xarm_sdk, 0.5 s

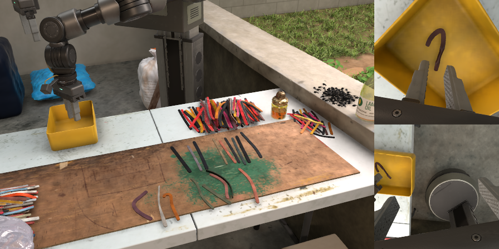R 521 -202 314, 0 0 -100, -42 -91 0, 110. L 597 6 80, 2 -1 -100, -15 -99 1, 22. Camera 1252 832 616, -74 -44 -52, -49 87 -4
right.set_servo_cartesian([521.2, -201.6, 314.5, -179.8, 0.0, -24.8])
right.set_gripper_position(850)
left.set_servo_cartesian([596.7, 6.2, 79.7, 179.7, -1.4, -8.9])
left.set_gripper_position(172)

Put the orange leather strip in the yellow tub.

right.set_servo_cartesian([521.2, -201.5, 314.5, -179.8, 0.0, -24.8])
left.set_servo_cartesian([626.5, 102.9, 116.1, 179.8, -6.1, 1.3])
